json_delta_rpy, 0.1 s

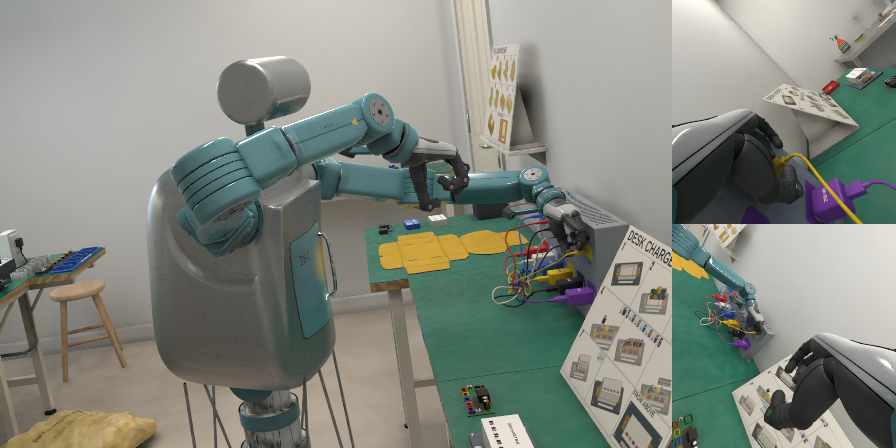R 442 -151 1173, 19 18 -97, 68 68 26, 18, tips 17 24 106, 17 70 108, 7 43 74. L 645 209 965, 23 -41 -88, -38 80 -47, 17, tips 17 -25 106, 17 -71 107, 7 -43 73. Base. Camera 600 -1437 1424, -26 94 -20, 96 24 -15

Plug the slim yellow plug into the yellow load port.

{"right": {"grip": 0.18}, "left": {"position": {"x": -0.6, "y": -0.1, "z": 0.8}, "grip": 0.19, "thumb": {"thumb_x": 0.4, "thumb_y": -1.1, "thumb_z": -0.9}}}
